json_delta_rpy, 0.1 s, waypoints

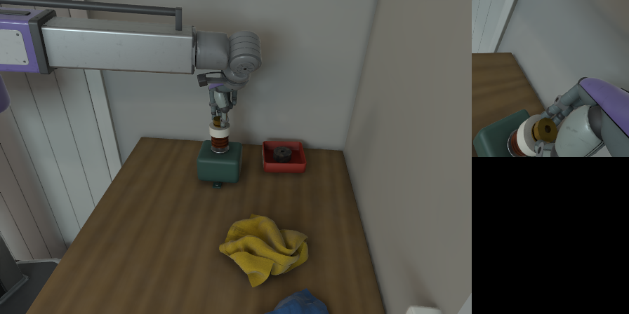R 576 436 932, 0 -1 -100, -72 69 -1, 26, tips 14 25 122, 24 66 123, 6 66 123, -8 31 78, -18 32 70. Camera 938 -260 1353, -34 75 -57, 91 42 1

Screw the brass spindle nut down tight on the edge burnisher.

{"arm": {"position": {"x": -0.4, "y": -0.9, "z": 0.1}, "rotation": {"roll": 0.2, "pitch": -0.2, "yaw": -16.9}, "grip": 0.11, "thumb": {"thumb_x": 3.0, "thumb_y": 12.9, "thumb_z": -3.0}, "index": {"index_x": -0.8, "index_y": -5.7, "index_z": -0.9}, "middle": {"middle_x": 0.0, "middle_y": -3.8, "middle_z": -1.8}, "ring": {"ring_x": 0.0, "ring_y": -1.0, "ring_z": -4.0}, "little": {"little_x": 1.0, "little_y": 0.0, "little_z": -3.0}}}
